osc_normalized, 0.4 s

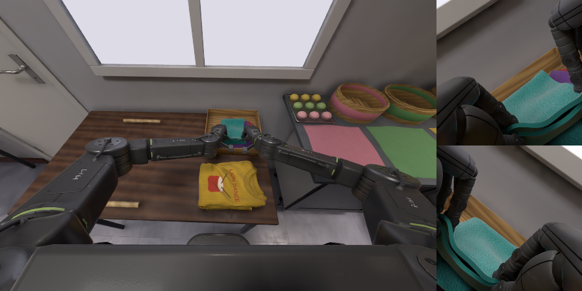R 579 -125 833, 37 20 -91, 91 13 40, 0, tips 13 28 106, 20 39 104, 4 39 106, -11 38 102, -23 40 92. L 587 -32 831, 35 -25 -90, -91 13 -39, 1, tips 12 -29 106, 18 -42 106, 5 -43 106, -11 -38 102, -23 -40 91. Base. Head 0 54. Camera 127 -1 1383, 59 0 -81, 0 -100 0

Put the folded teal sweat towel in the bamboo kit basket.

[-0.012, 0.003, -0.064, 0.001, -0.038, -0.001, 1.00, 0.000, 0.000, 0.000, 0.000, 0.000, 0.000, 0.000, 0.000, 0.000, 0.000, 0.000, 0.000, 0.000, 0.000, 0.000, -0.013, 0.004, -0.056, 0.000, -0.029, -0.001, 1.00, 0.000, 0.000, 0.000, 0.000, 0.000, 0.000, 0.000, 0.000, 0.000, 0.000, 0.000, 0.000, 0.000, 0.000, 0.000, 0.000, 0.000, 0.000, 0.000, 0.000]
